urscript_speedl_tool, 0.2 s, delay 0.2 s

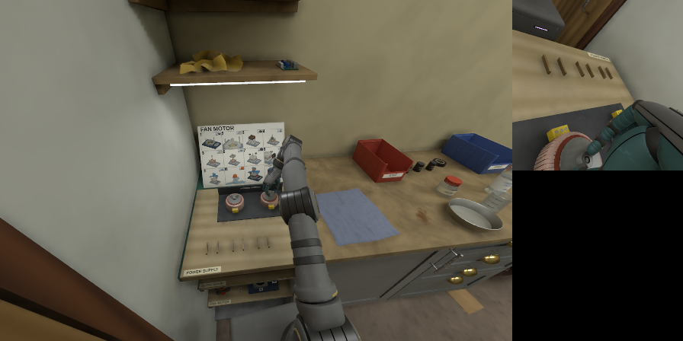R 60 542 538, 0 100 0, -81 0 -58, 12, tips 16 18 105, 14 48 103, 6 37 59. Base. Camera 625, 0 62 79, 100 0 0

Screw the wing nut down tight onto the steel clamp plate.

speedl(in_tool([0.000, 0.000, 0.000, 0.01, 0.01, 1.27]), a=5)
rq_move(255)
set_thumb([0.000, 0.000, 0.000])
set_index([0.000, 0.000, 0.000])
set_middle([0.000, 0.000, -0.007])
set_base([0.000, 0.000, 0.00])
